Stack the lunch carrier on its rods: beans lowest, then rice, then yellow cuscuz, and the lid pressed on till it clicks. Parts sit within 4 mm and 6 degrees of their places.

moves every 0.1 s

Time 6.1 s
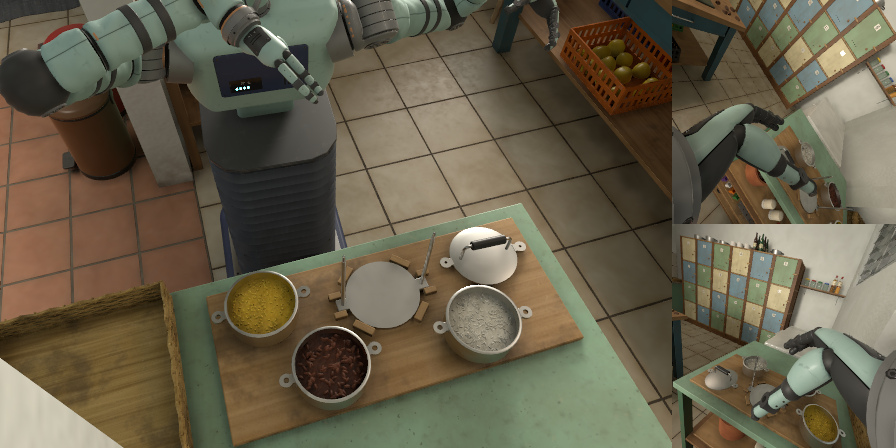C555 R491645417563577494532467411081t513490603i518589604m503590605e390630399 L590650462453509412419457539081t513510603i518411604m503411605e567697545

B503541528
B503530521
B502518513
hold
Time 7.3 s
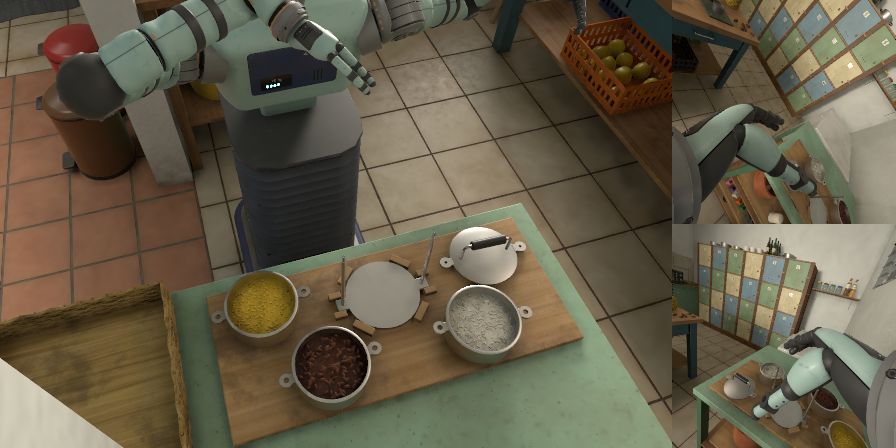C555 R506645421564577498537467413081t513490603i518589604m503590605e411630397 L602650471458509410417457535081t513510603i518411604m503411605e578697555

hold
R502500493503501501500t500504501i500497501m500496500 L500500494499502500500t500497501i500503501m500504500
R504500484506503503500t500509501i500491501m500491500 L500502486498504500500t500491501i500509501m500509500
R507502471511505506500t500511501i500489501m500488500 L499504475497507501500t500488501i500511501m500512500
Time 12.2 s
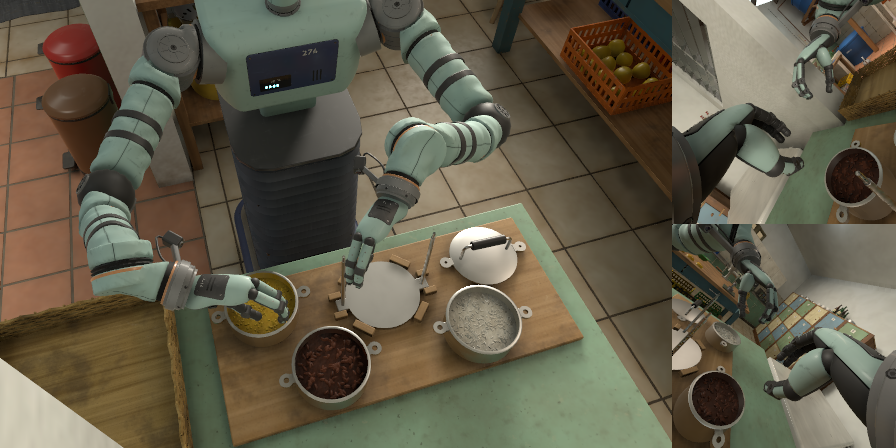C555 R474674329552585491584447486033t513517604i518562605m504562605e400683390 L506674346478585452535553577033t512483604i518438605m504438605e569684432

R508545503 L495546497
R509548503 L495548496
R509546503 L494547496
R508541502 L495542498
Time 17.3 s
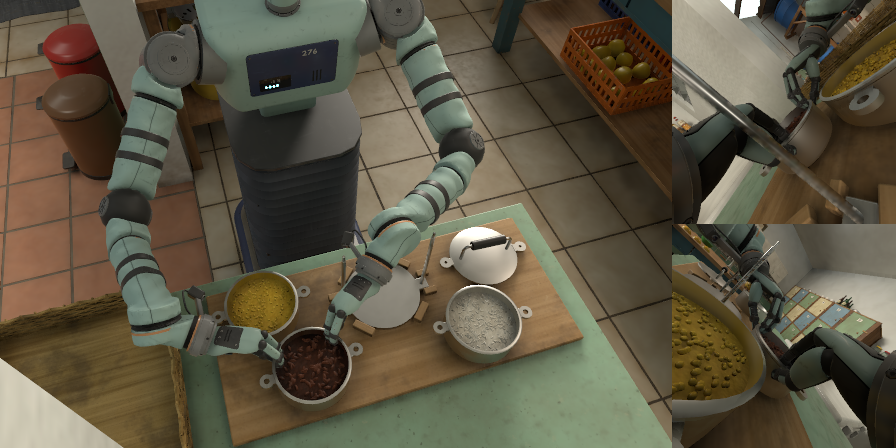C555 R472718331552585490583447483000t513534603i515546605m502545605e398708400 L496718341472585456546552572000t512465603i516455605m503455606e562704436

R500475502500501500500 L501476502
R500465503 L501465502500501500500t503483492
R500454503499501499500 L502454504
R502446504499501499500 L503447505499501501500
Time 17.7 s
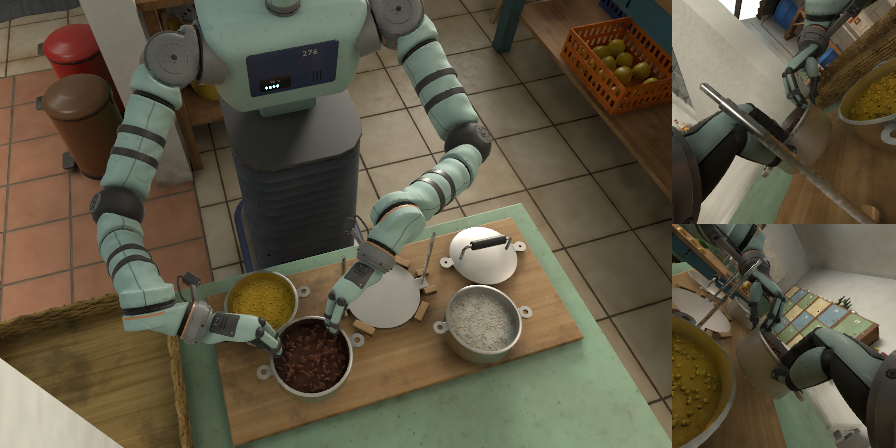C555 R472704331551585490583448482000t513535603i514546605m502545605e396701397 L497704341471585457547552571000t512465603i515454605m503454606e564697433

R503444506500502500500t502517493i502485494m502491496 L505444505499502501500
R504443508 L506443506
R505442509500502499500 L507442507499502500500
R508445511500502499500 L509445510
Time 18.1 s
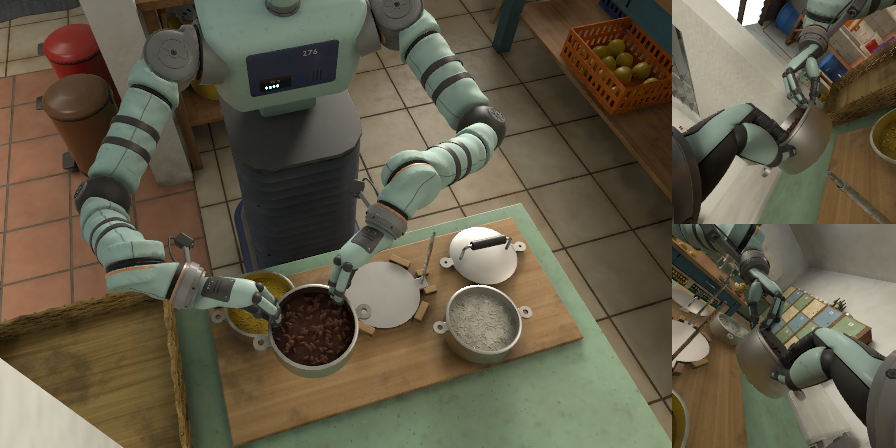C555 R474680333551585489583448480000t513534603i517546605m504545606e395689393 L499680343470585457549552570000t512466603i515455605m503454606e567683430

R516457522499502499500 L517456521500501501500
R525469534499502499500 L526469532500502501500
R532483541 L533484540
R535494544500501500500 L536494543499501500500
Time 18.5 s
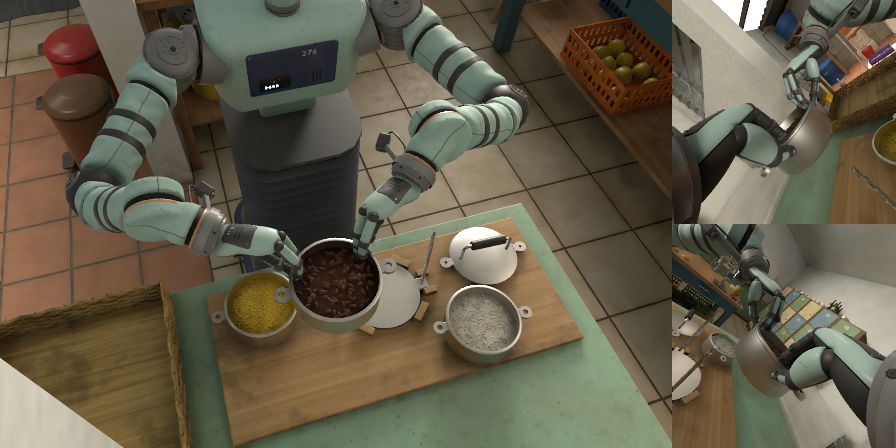C555 R484667345551585487582448478000t514534603i517546605m504545606e395683392 L509667355469585458550553569000t512466603i515455605m503455606e578676437

R535499545 L536499543
R533500545500501499500 L535501543500502501500
R531504541 L532505540t503483493i501514494m502512493
R527510536 L528511535
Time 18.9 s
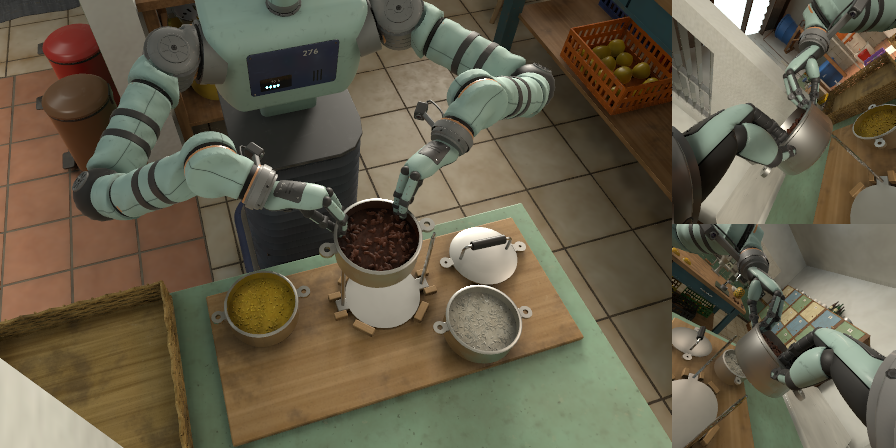C555 R499668364550585486582448476000t514534603i517546605m504545606e399682391 L524668373468585458551553568000t511466603i514455605m504455606e593678455

R516519524 L518520522500501500500
R506525511t500516493i500484493m500491494 L508525510t503481492m498508496
R500521503 L502521503
R498514501 L499513501
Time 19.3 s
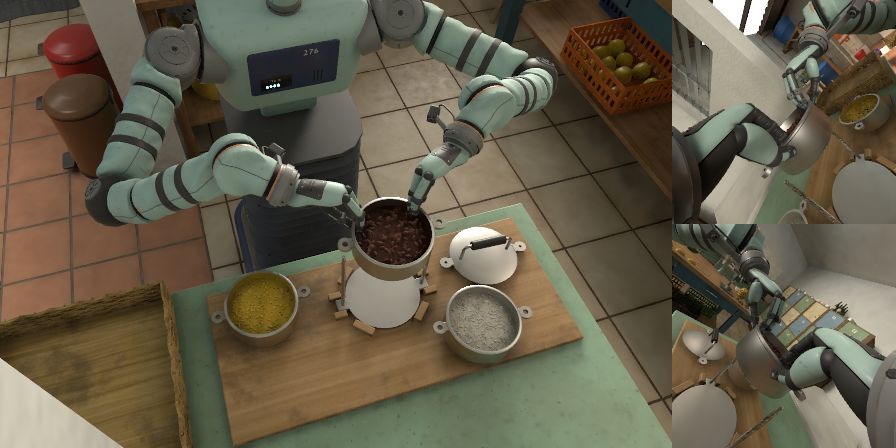C555 R505678370550585486582448477000t513534603i514546605m504545606e400688391 L530678378468585458552553567000t511466603i514455605m505455606e598684464

R498505501 L499505502t503483492m500510494
R498500501 Lt504483493m500510494
hold
hold
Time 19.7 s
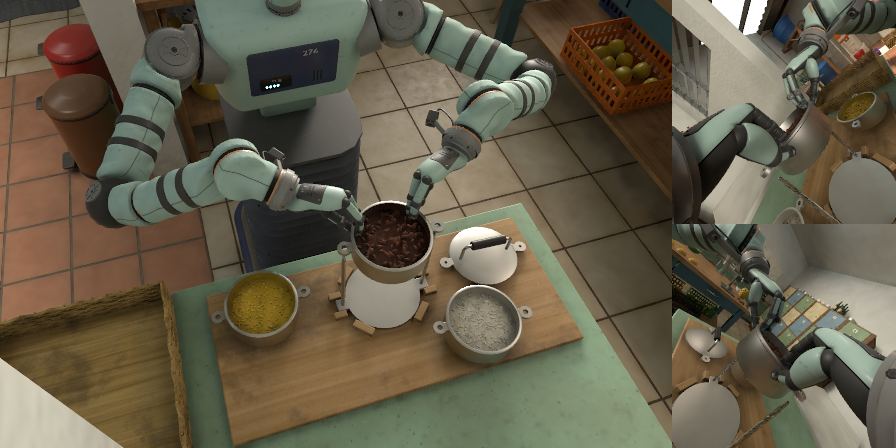C555 R504680370550585486582448477000t513534603i514546605m504545605e400690392 L529679379468585458552553567000t511466603i514455605m504455606e598685464

R498502500499500499500i503483492 L500502501499499500500
R497505500497500499500 L499506502497499500500
R497508501497500499500 L499509502497499499500
R497511501497499498500 L499511502497499499500
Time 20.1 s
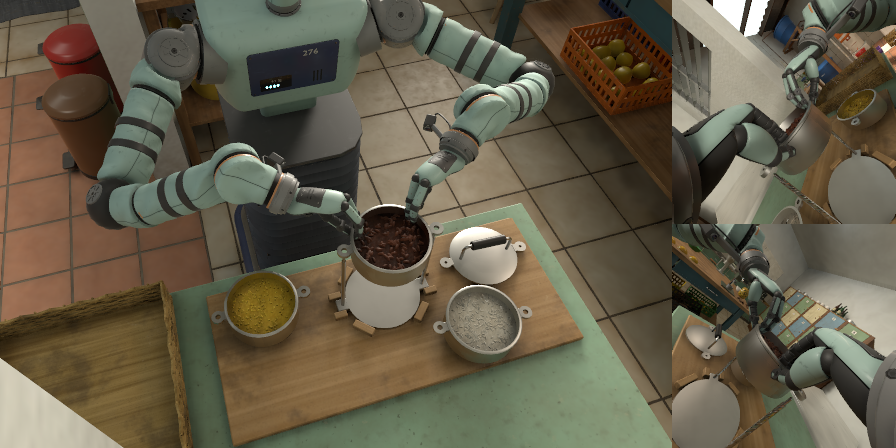C555 R504682370551585484582447478000t513534603i515545605m504545605e399692393 L529682379469584456552554567000t511466603i514455605m503455606e598687465

R498512501 L499512502498499500500
R498512500t500515493i501484492 L500513501
R498511501 L500511501
R498508501 L500508501t504484493m501511493
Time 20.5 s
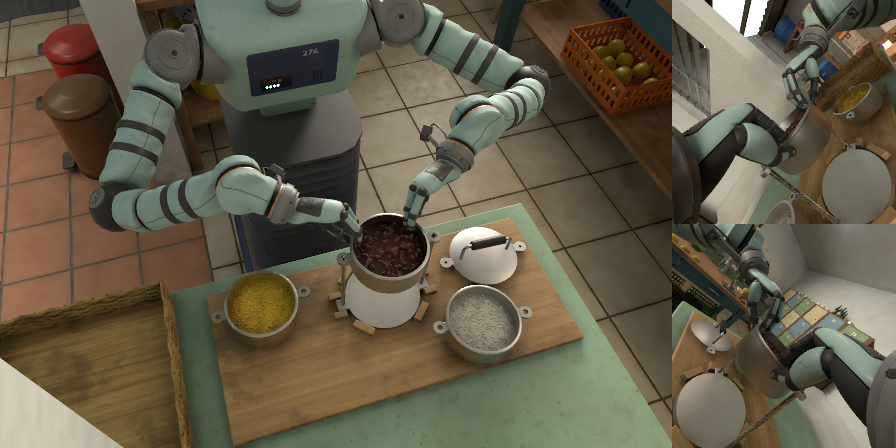C555 R504688370552584483581446480000t513534603i517545605m504545605e398697395 L529688379469584455551555566000t511466603i514455605m503455606e597691467

R498503501 L500503502
L500500502
hold
hold
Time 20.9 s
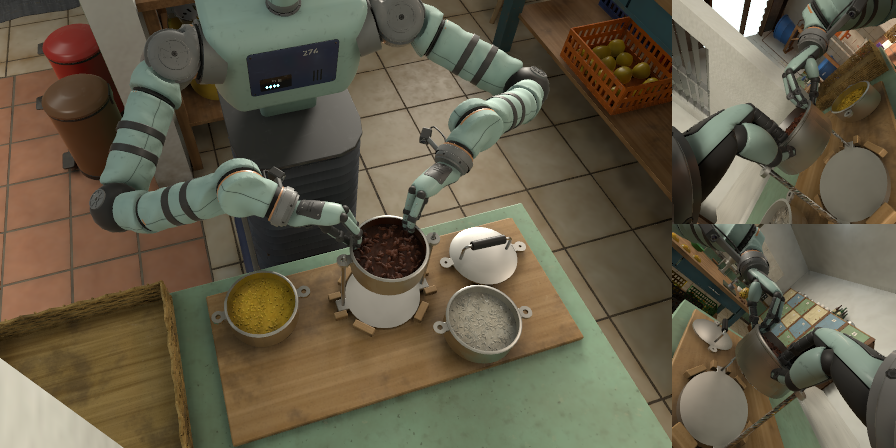C555 R504690370552584483581446480000t513534603i517545605m504545605e398698395 L529690379469584455551555566000t511466603i514455605m503455606e597692467

R498503501500500500500 L500503501e497509499
R498509500 L500508501500499500500
R498518500500499499500t498515494i499485493m500491494 L500517501
R498526500501499499500 L499526501500499500500
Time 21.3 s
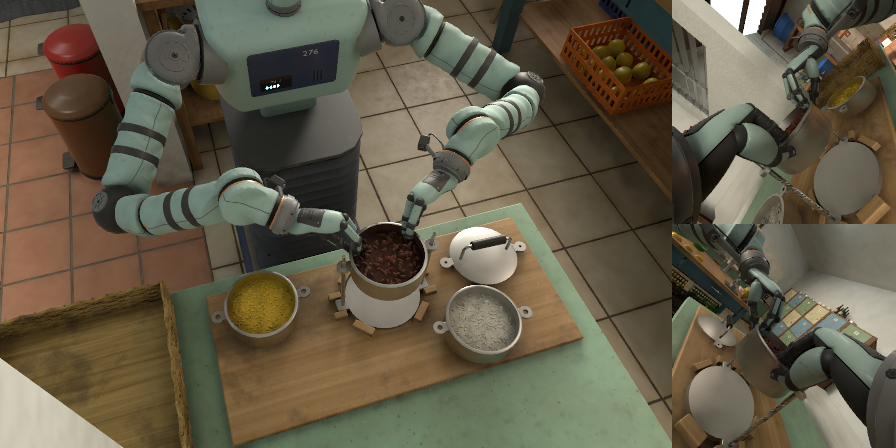C555 R504696370552584485581446480000t513534603i521545605m503544605e398701396 L529696379470584455551554567000t511466603i514455605m503455606e596696468

R498534500e499525513 L499534501
R498538501i494489495m501492495 L500538501
R498534502 L500535502
R498526502 L500527502
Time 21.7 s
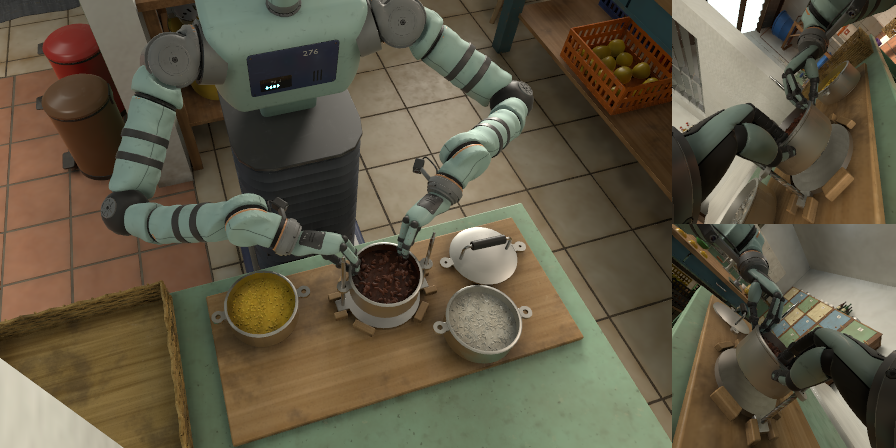C555 R504710370552584485582446479000t512534603i518546605m502545605e397710402 L529710379470584455551554567000t511466603i514455605m503455606e594705472

R498518501t501515494i498484493 L500518502t503484494m502512493
R498511500 L500511501
R498504500 L500504501
Lt503482493m497508496
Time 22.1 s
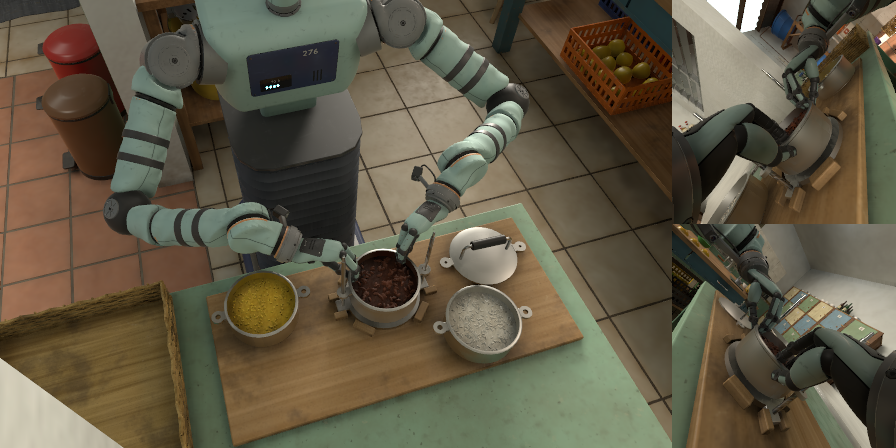C555 R504716370552584485581446480000t512534603i520545605m502545605e397713404 L529716379470584455551554567000t512466604i515456605m506455605e593708473

R498500501 Lt503483493
Lm498509495
R499498501500500500500 L500498501500500500500t503484493m501510494
Lm502511494
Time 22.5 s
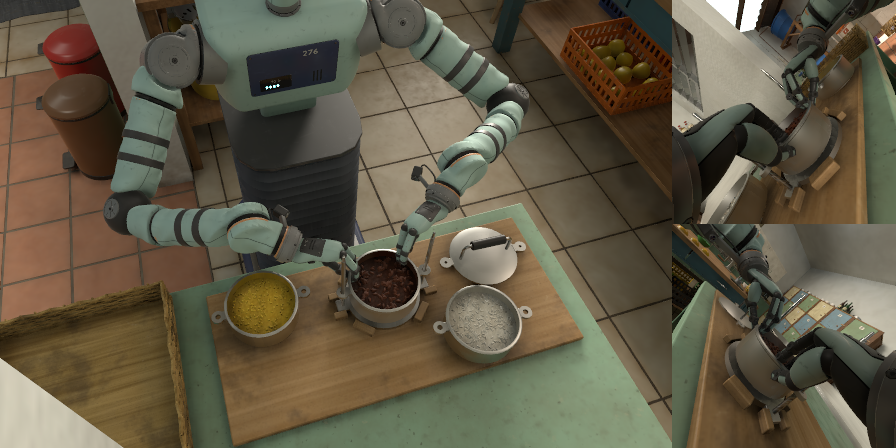C555 R504716370552584485582446479000t512534604i521545605m502545605e397713404 L529716379470584455551554567000t511466603i514455605m503455606e593708473

R499498501
hold
R499498501500500500500t502515494m502491495 L499497501500500500500
hold
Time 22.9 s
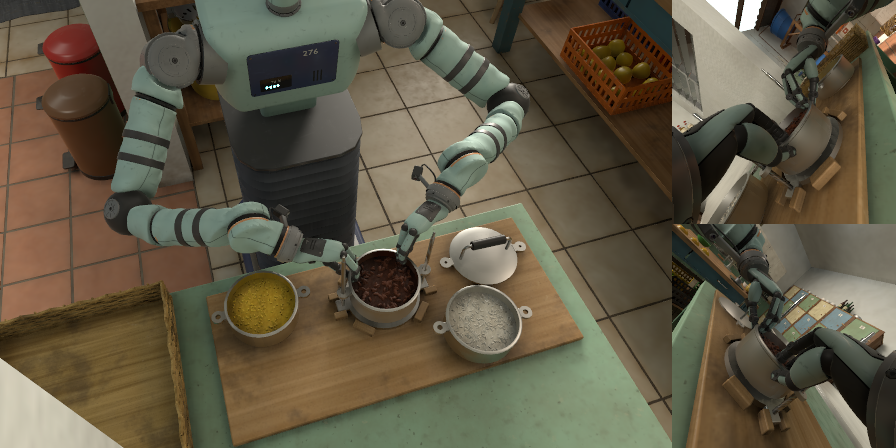C555 R504716370552584486582446479000t512533604i520544605m502544605e397713404 L529716379470585456551553567000t511466603i515455605m506455606e593707473

hold
hold
R499498501500500500500 L499497501500500500500
hold
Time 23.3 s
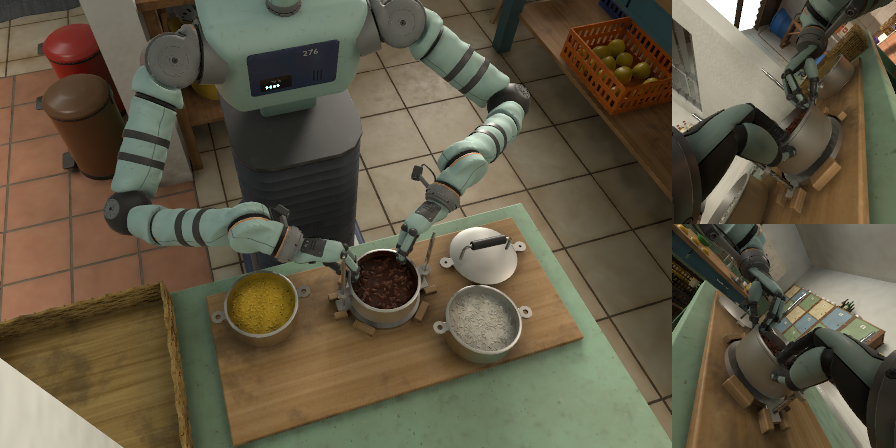C555 R504716369551585486582447479000t512533604i520544605m502544605e397713403 L529715379471585456551553568000t511466603i515455605m506455606e593707473

Ri496485492
hold
hold
R498499501499500499500t501509497i499491496m502495497 L500500502t502491497i501508497m499506497
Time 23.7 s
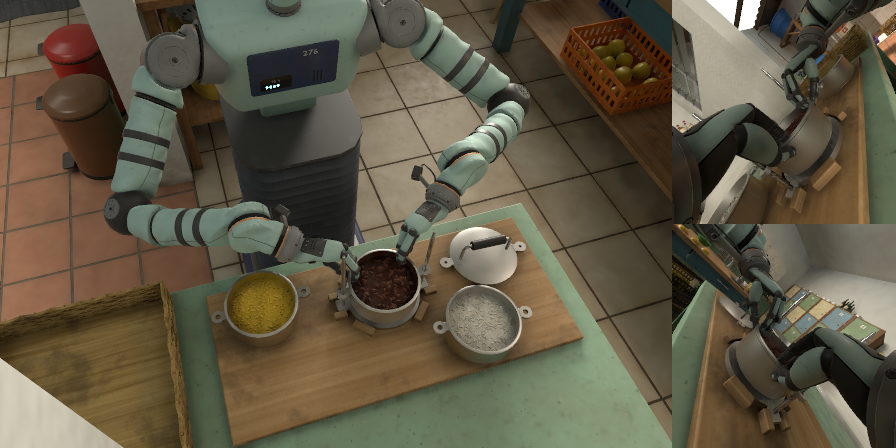C555 R504716370551585486582447479000t512533604i518544605m502544605e397713403 L529716378471585456551553568000t511466604i515455605m506455606e593707473

R498500501498500499500t501501500i501499500m500499500 L500501502499500501500t500499500i500501500m500501500
Rt500499500i501500500m500501500 L500500502t500501500i500499500m500499500
R498498501t500498500i501501500 L500499502t500502500i500499499m501499499
R499494501t500497500m500501499 L500495501t500503500i499499499m501499499
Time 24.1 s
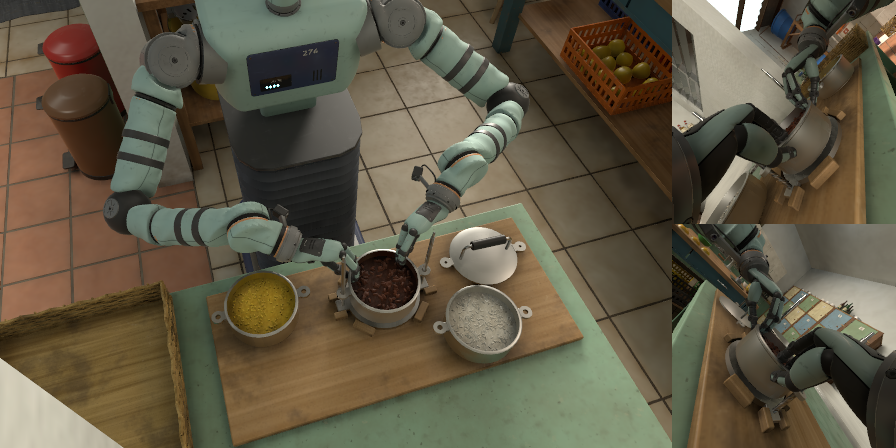C555 R504716370552584485582446480003t512531604i519548606m502547606e397713404 L529716379470584456551554568003t511468604i515453605m506452606e593708473

R500487501500500499500t500497500i501501499m500502499 L500488501t500503500i499498499m501499499
R502475504500501499500t500491500i500509499m500510499 L501477503499500500500t501509500i500492500m500492499
R508468510500504500500t501485500i499514499m501516499 L504471506t501514501i500486501m500488500
R521475523501510501500t501487500i499513500m501513500 L516474515501502500500i501486501m499488500
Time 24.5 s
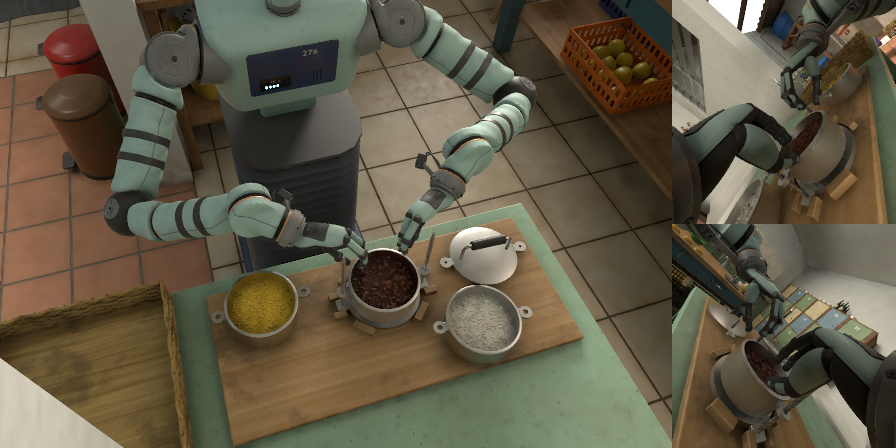C555 R507706372551584483581446475025t512520604i519557605m502558604e399710401 L531706380470584455551554567022t512478604i515444605m505443606e595703473

R534484534501515501500t500493501i499508501m501507501e547515501 L530480524501503500500i502491501m499492500
R540487538501518501500i499503501m501502501e561519506 L537485530501504500500t501503500e518476537
R540487539501519501500e568515511 L539488532502505500500m499499500e513480539
R539487539501519501500e570508515 L538488531502505500500t501501500i501499500e509484538
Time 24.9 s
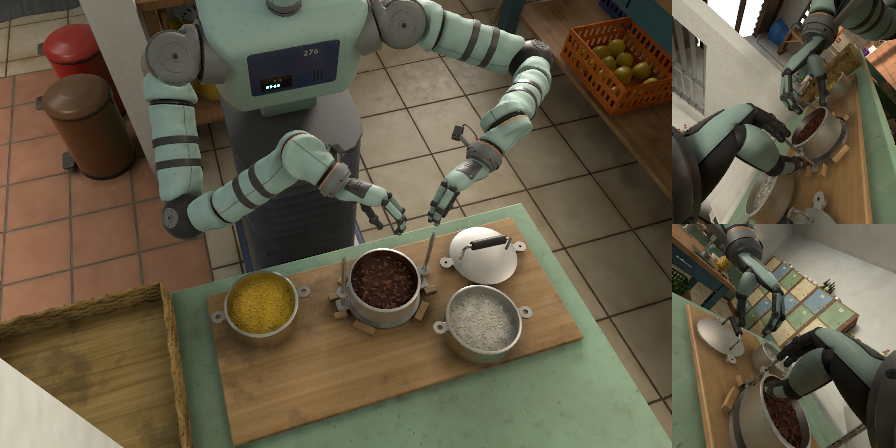C555 R524701388543586471572448454034t512516605i518562606m503562605e423717403 L547700393467585459555552565033t513483605i517438606m504437606e603691488

R539488538501519501500e567493512 L538488528502504499500e505490533
R538490534501519501500e561479507 L540491518502505499500
R537492525501519501500e556473508 L541495503502506499500
R535497505501519500500e546476511 L532502481
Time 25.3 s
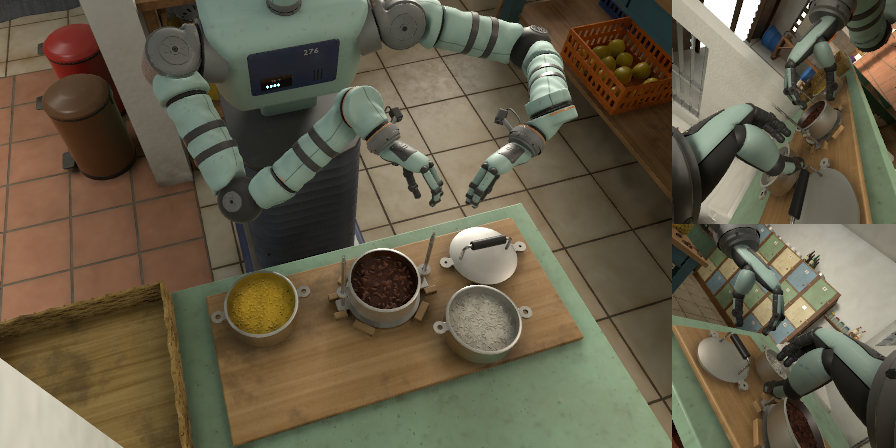C555 R541697400532587462556450434034t512516605i518562606m503562605e451710408 L565698398465587464561550562034t513484605i518437606m504438606e604689497

R532503485501517500500e533475507 L521508463501502500500
R523508466501513501500e516472495 L512510454501502499500
R514511454501509500500e504475489 L507511452
R510512449501508499500e501480490 L506511452500501499500
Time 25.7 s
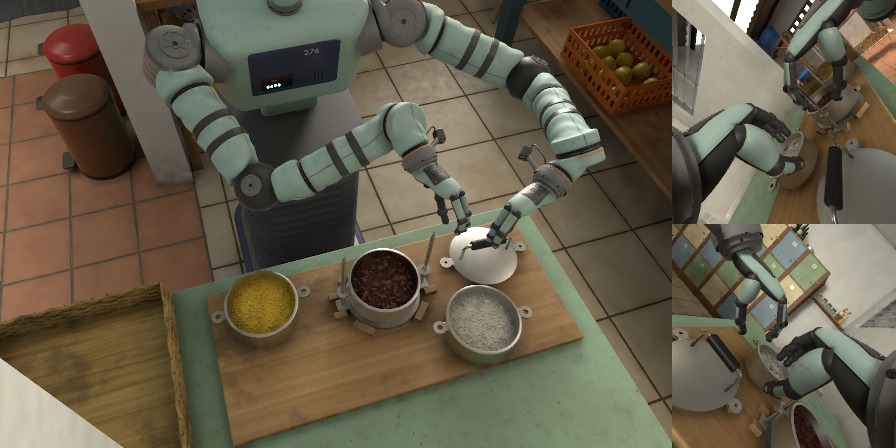C555 R551702384523587457542451424033t512516605i518562606m503562605e461699408 L571703378464587466562549561034t513484605i518437606m504438606e600694478

R509513449501507500500e504481493 L506510455
R508511454501506500500e506483496 L505509460500500499500
R506509462500505499500e507485499 L504507467500500499500
R503506473500503499500 L502504478500500499500
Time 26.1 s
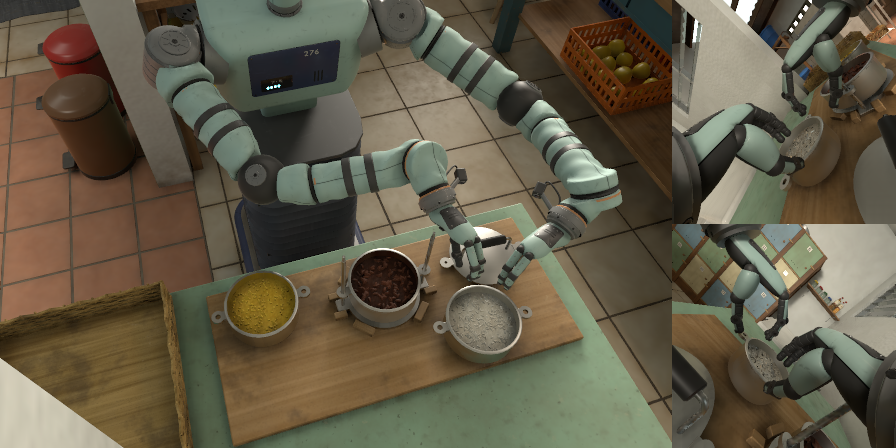C555 R555707367519588456536452420033t512516605i518562606m503562605e464692406 L573707362464587467563549560034t513484605i518437606m504438606e592694459

R501502483501502500500 L500502487
R499500492
hold
hold
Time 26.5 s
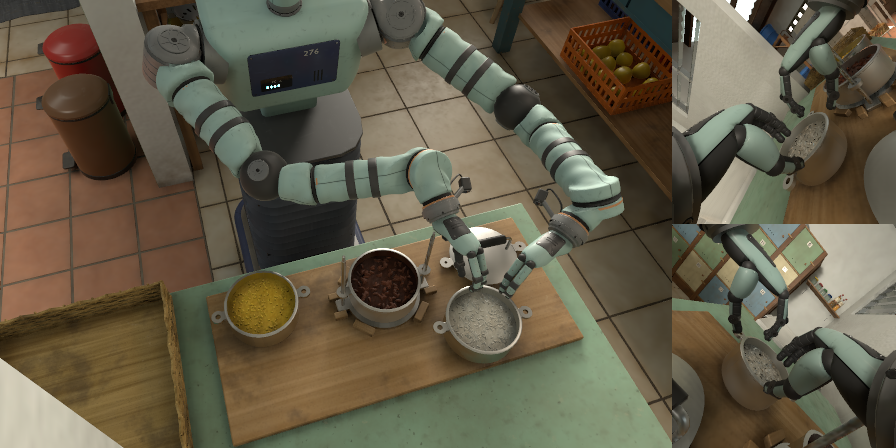C555 R556708362518588456534452419033t512516605i518562606m503562605e465689407 L574708359464587467564549560034t513484605i518437606m504438606e590693455

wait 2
L498499500
R497499500 L497498500
R496499500
L498498501
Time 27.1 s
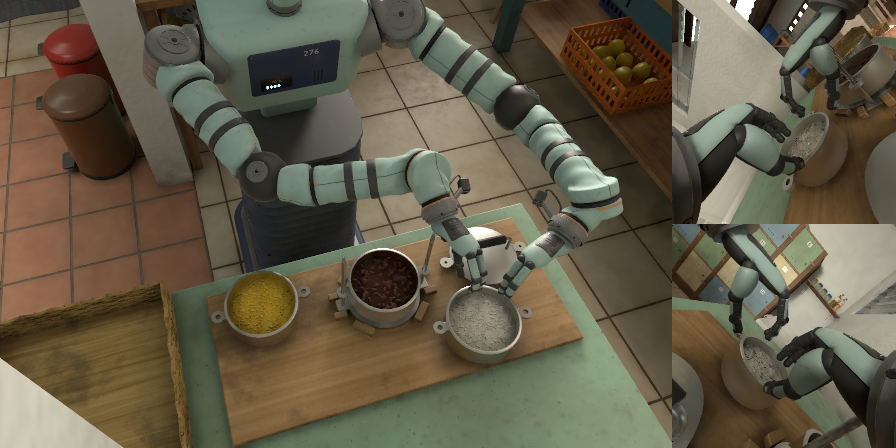C555 R555708362518588456534453419033t512516605i518562606m503562605e464690406 L573708358464587467564549560034t513484605i518437606m504438606e590693455

L498498501
hold
Rt500505500i500497500m500498500 Lt500497500i500503500m500503500
R499502501499500499500t500508500i500494500m500495500 L498502501t500494500i500506500m500506500
R499507501i500494500 L498507501i500506500
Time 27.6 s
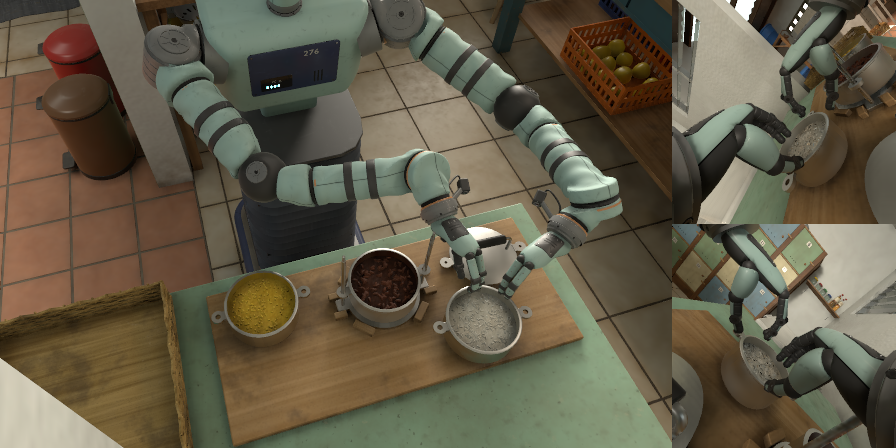C555 R555709362519588456534452419028t512520605i518559606m503561605e464690406 L573709358464587467564549560029t513481605i518440606m504440606e590694455

R498514501t500507500i500494500m500495500 L499514501t500495500i500506500m500506500
R498519501499499500500t500506500i500494500m500495500 L499519501t500495500i500506500m500506500
R499517501t500506500i500494500m500495500 L499517501t500496500i500506500m500506500
R498511501500500499500t500506500i500493500m500495500 L499511501t500496500i500506500m500506500
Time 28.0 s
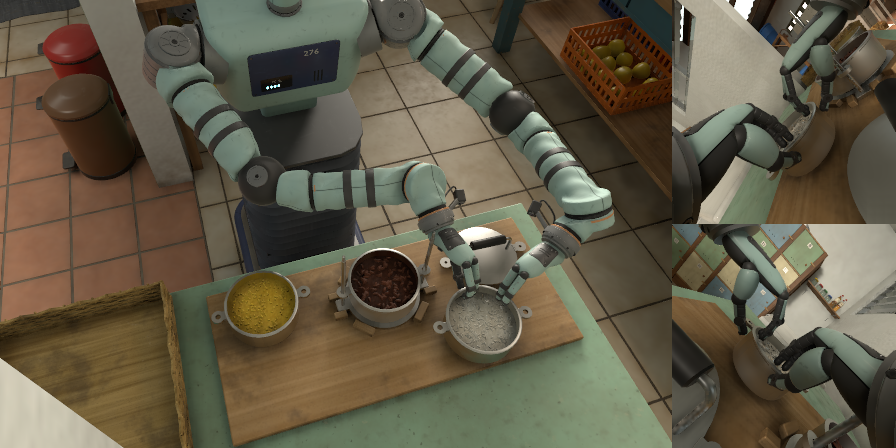C555 R555716362519587455535451420013t512527605i518552606m503554605e464694407 L573716358464587467564549560015t513475605i518447606m504448606e588697455

R498504502t500506500i500493500m500495500 L498504501t500495500i500506500m500506500
Rt500507499i500493499m500495500 Lt500495500i500507500m500506500
R499498501t500506499i500493499m500495500 L498498501t500495500i500507500m500506500
Rt500502499i500498499m500495500 Lt500495499i500506499m500505499
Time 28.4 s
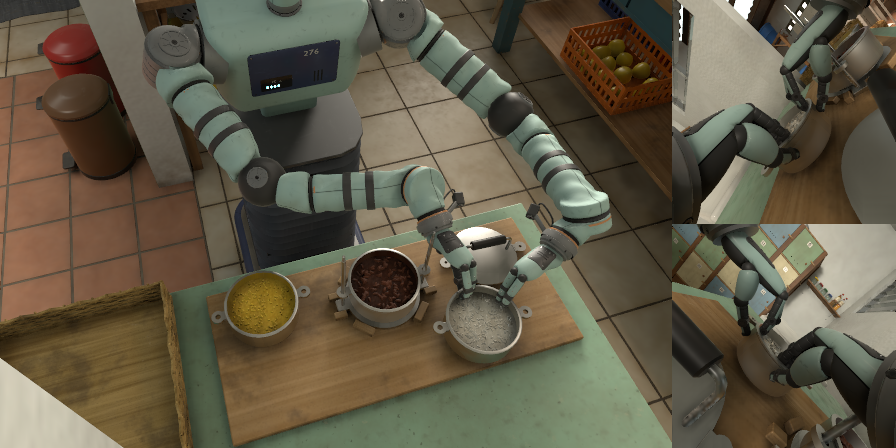C555 R555718362520587455534451420003t512532605i518547606m503548605e463695408 L573718358464587467564549560004t513470605i518454606m504454606e588698455

Rm500495500 Lt500497499m500502499
Rt500503499i499496499m500499500 Lt501488496i499510496m500503498
Rt501511496i499491497m500498498 Lt502481492i499514493m500505496
Rt502519493i498486495m501495497 Lt502479491i498516493m500507496
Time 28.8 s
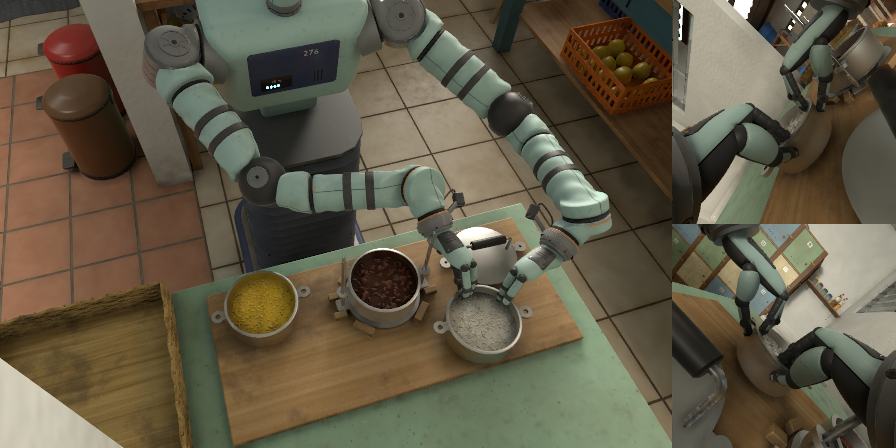C555 R555718362520587455534451420001t512532605i518546606m503546606e463695408 L573718358465587467564548560000t513468604i519456605m504456605e588698455

Rt503524490i498483493m501493496 Li498514493
hold
hold
Ri496483492
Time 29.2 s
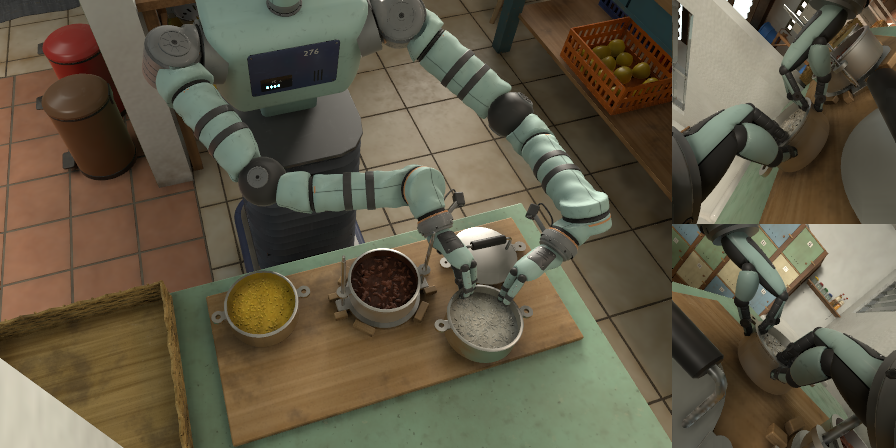C555 R555718362520587455534451420000t513535605i521546606m504546605e463695408 L573718358465588467564548560000t512467604i515457605m503456605e588698455

hold
hold
R498493502 L499493501
R498487502 L499487501
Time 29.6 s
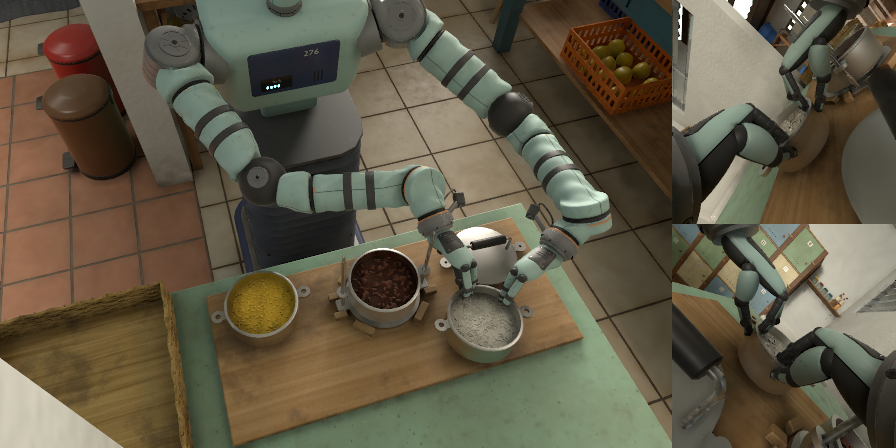C555 R555717362520587455534451420000t513534605i520545606m504546605e464695408 L573717358465588467564548560000t512467604i515457605m503456605e588698455

R498477501 L498476502
R497467502500499500500e500484494 L498466502
R496457502499498500500e499480492 L497456502500499500500
R494449502499498500500e500479492 L496449503500498500500
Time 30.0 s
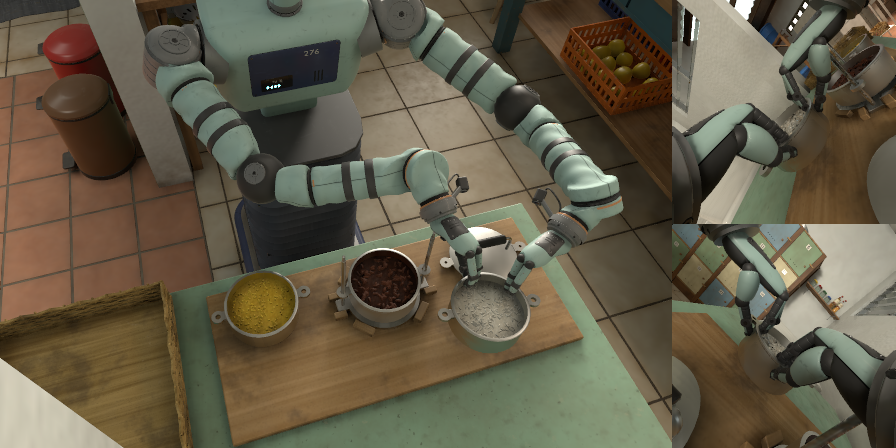C555 R555704362520587456535451420000t513534605i520545606m504546605e463689405 L573704358465588467563548561000t512467604i515457605m503456605e590692455

R493446503499498500500e500478493 L495445504499498500500
R492445503499498500500e500476494 L494444504499498500500
R492444503500498500500 L494443504500497500500
R489446504500498500500 L491445505500497501500
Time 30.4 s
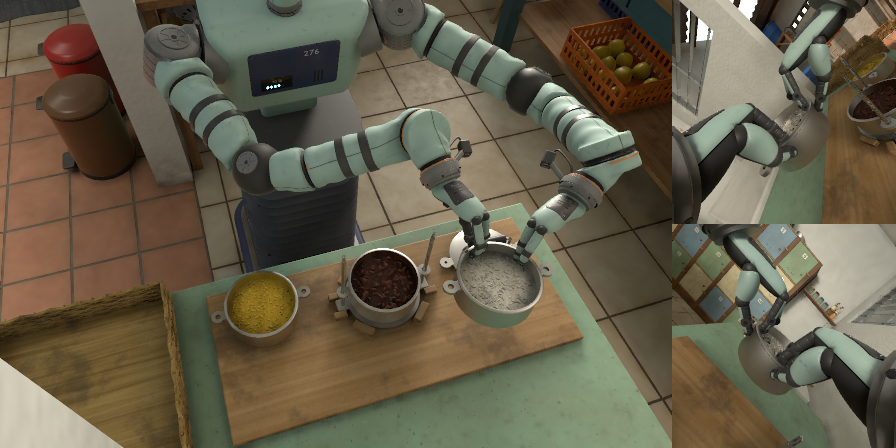C555 R553681363521588457538452421000t513534605i520545606m504546605e463678403 L571681360467588466562548563000t512467604i515457605m503456605e593680455

R477456509499497499500e488487489 L479455510499498501500
R464468514e474491481 L466466515499498500500
R455482517499498500500e467499479 L456481519500498500500
R450494520e466513483 L451493522500498500500
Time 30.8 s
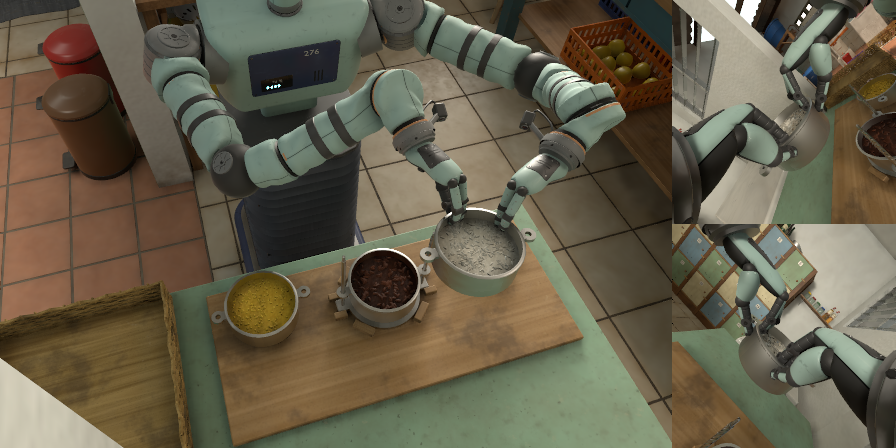C555 R539667368523587457540451423000t513535605i520546606m504546605e454675396 L558667365468588465559548565000t512467604i515457605m503456605e596674458

R448500521500499500500e469522489 L450498523
R449501521500499500500e471523492 L451500523500499501500
R453506520500499501500 L454506521500498501500
R460512517500499501500 L461512518e501501502
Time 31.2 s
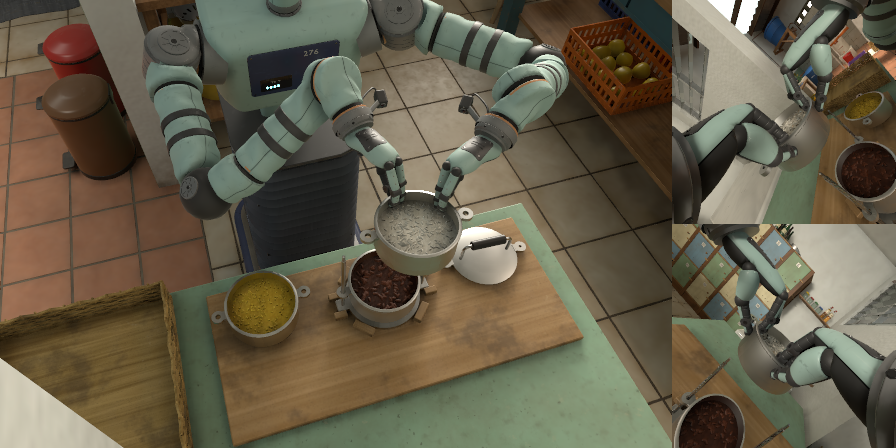C555 R518669377525587457542450424000t514535605i520546606m504546605e441685392 L536669375469588464557548566000t513467604i515456605m503456605e598674461

R475519510 L476519511
R489525505 L490524505
R497520502 L497520502
R499512501 L500512501t501481492i502515494
